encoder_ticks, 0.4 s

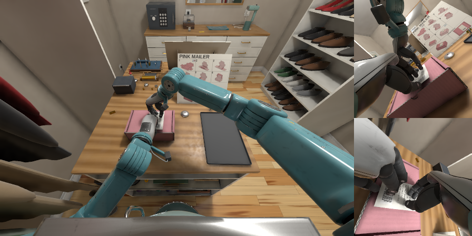R joints 75 2 -72 70 65 -66 -1, 520 93 89, -3 -8 -100, 44 89 -9, 14, tips 15 32 124, 21 61 126, 4 61 125. L joints 8 12 -40 134 -33 -75 38, 442 98 96, 51 1 -86, -86 0 -51, 13, tips 15 -33 124, 21 -61 125, 4 -61 125. Torso joints 327. Base. Head 0 50. Camera 137 0 518, 64 0 -77, 0 -100 0
2907,2075,1227,2849,2784,1296,2034,14,15,32,124,21,61,126,4,61,125,2137,2184,1592,3573,1669,1194,2482,13,15,-33,124,21,-61,125,4,-61,125,327,0,0,2048,2047,2616

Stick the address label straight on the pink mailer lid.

2904,2073,1223,2842,2783,1295,2031,18,15,32,124,21,66,127,4,62,126,2177,2203,1579,3589,1726,1115,2482,14,15,-32,124,21,-61,125,4,-61,125,326,0,0,2048,2046,2616
